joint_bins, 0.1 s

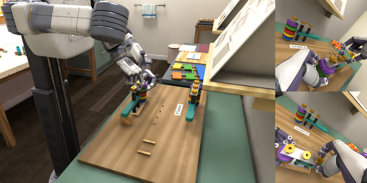R joints 91 6 -116 126 49 -95 137, 372 15 160, 0 0 -100, 98 -18 0, 28, tips 15 25 124, 24 69 126, 6 68 125, -10 41 62, -22 39 57. L joints 3 60 -46 108 148 -23 -34, 374 122 103, -23 -91 -34, -97 24 0, 32, tips 15 -14 124, 15 -77 125, 6 -45 63, -10 -43 56, -22 -42 51. Torso joints 798. Base. Camera 687 -747 567, -32 83 -46, 93 36 -1

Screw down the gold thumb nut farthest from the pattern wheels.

126 140 128 132 114 146 96 76 128 128 128 128 128 128 128 128 128 128 128 129 128 128 129 128 128 128 128 129 128 128 46 128 128 128 128 128 128 128 128 128 128 128 128 128 128 128 128 128 128 128
